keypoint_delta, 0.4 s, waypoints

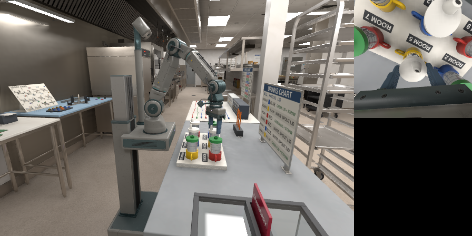R 197 307 904, 0 100 0, -40 0 92, 58. Base. Camera 422, 0 26 97, 100 0 0

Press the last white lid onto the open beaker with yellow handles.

R500498500509501478490501522 B500500500
